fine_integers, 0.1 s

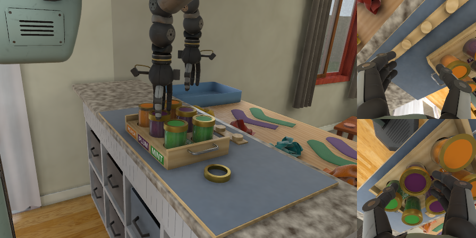R 392 -13 133, 0 0 -100, 60 80 0, 77, tips 0 -50 145, 23 41 146, 0 46 146, -23 39 146. L 619 149 164, 0 0 -100, -72 -70 1, 86, tips 0 53 145, 23 -51 146, 0 -51 147, -23 -51 146. Camera -21 -736 399, 52 78 -34, 84 -54 4
39200,-1260,13271,-9867,-29779,3,7745,0,-4962,14478,2303,4112,14638,0,4552,14644,-2303,3891,14648,61932,14874,16430,28888,-12207,-11,8634,0,5266,14460,2303,-5112,14641,0,-5137,14669,-2303,-5114,14622

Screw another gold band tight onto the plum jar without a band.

39278,-1303,13202,-4002,-31107,26,8306,0,-5262,14478,2303,4728,14613,0,4723,14643,-2303,4803,14641,61971,14891,16398,28892,-12208,-9,8685,0,5351,14448,2303,-5075,14643,0,-5100,14671,-2303,-5142,14642
